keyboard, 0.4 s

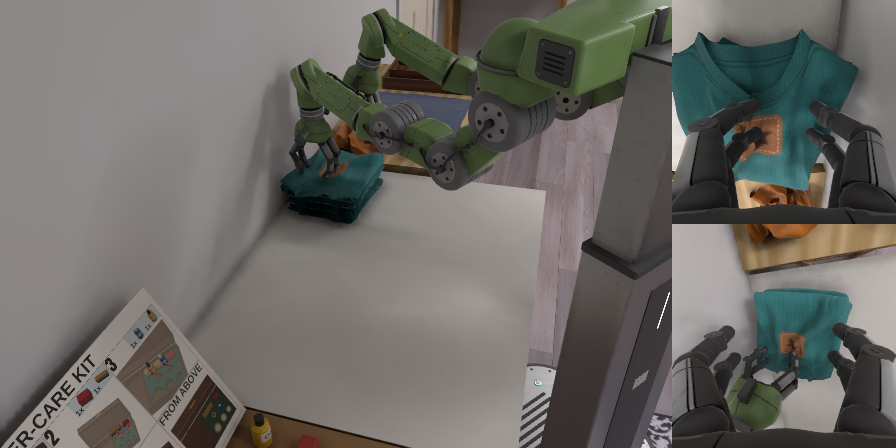R 3 711 1519, -30 95 6, 87 30 -39, 110, tips 18 -63 147, 18 63 147, -18 62 147, -18 -63 147. L -95 814 1434, 0 100 0, -91 0 41, 54, tips 18 35 146, 18 -35 147, -18 -35 147, -18 35 147. Base. Camera 916, -3 57 82, 100 5 0

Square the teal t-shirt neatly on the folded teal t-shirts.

L> d2 r18 s3 e1 j1 z15 thumb 0 5 0 index 0 -6 0 middle 0 -6 0 ring 0 6 0
